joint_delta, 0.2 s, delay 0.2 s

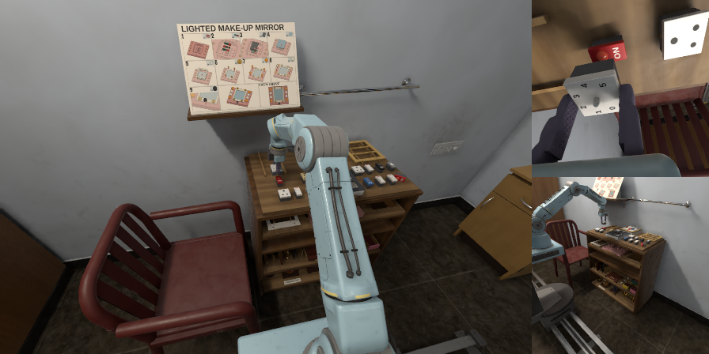R joints 5 49 9 66 -28 77 -109, 702 -10 897, 0 1 -100, -100 -1 0, 44. Torso joints 439. Base. Head -11 40. Camera 24 169 1437, 76 -14 -64, -19 -98 0

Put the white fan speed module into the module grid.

R501500500499500501499492 B500494500 E499500
